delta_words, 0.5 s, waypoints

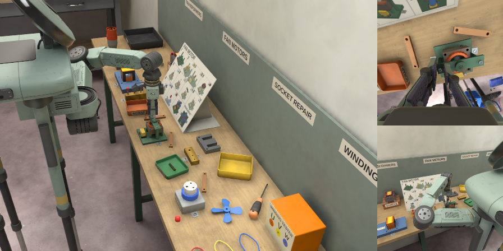R -125 945 1420, 0 100 0, 12 0 -99, 14. Base. Camera 1037, 2 58 82, 100 -3 0

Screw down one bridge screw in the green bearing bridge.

R left 4 away 5 ccw 66 B500500500
